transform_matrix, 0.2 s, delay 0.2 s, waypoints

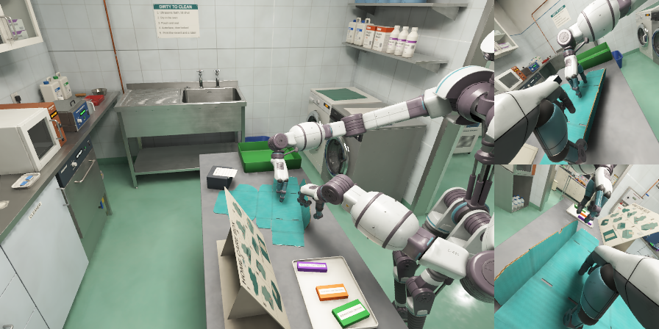R 752 -112 22, 1 0 -100, -7 100 0, 59, tips 20 5 153, 20 113 154, 9 54 91. L 643 110 98, 3 -16 -99, -62 77 -14, 41, tips 21 -16 146, 22 -100 148, 8 -54 92. Base. Camera 823 1061 843, 7 -87 -50, -100 -9 1
right matrix: -0.997 -0.070 0.007 0.752 -0.070 0.998 -0.002 -0.112 -0.007 -0.002 -1.000 0.022; gripper: 0.059; thumb: 0.020 0.005 0.153; index: 0.020 0.113 0.154; middle: 0.009 0.054 0.091
left matrix: -0.785 -0.619 0.030 0.643 -0.615 0.773 -0.156 0.110 0.074 -0.141 -0.987 0.098; gripper: 0.041; thumb: 0.021 -0.016 0.146; index: 0.022 -0.100 0.148; middle: 0.008 -0.054 0.092
base: 0.000 0.000 0.000

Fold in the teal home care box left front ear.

right matrix: -0.998 -0.070 -0.003 0.750 -0.070 0.998 0.002 -0.115 0.003 0.002 -1.000 0.001; gripper: 0.057; thumb: 0.021 0.005 0.154; index: 0.021 0.110 0.154
left matrix: -0.984 -0.178 0.018 0.589 -0.178 0.971 -0.160 0.166 0.011 -0.161 -0.987 0.069; gripper: 0.048; thumb: 0.018 -0.011 0.153; index: 0.021 -0.104 0.155
base: 0.001 0.000 0.000
